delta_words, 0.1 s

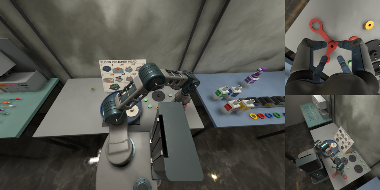R 286 657 408, -1 100 0, -14 0 99, 54, tips 0 -36 158, 36 0 157, 0 37 158, -36 0 157. Base. Head -90 52. Camera 742, 0 79 62, 100 0 0

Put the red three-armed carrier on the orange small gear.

R right 3 down 12 near 1 tipaway 0t500500500i500500500m500500500r500500500 B500500500 E501500
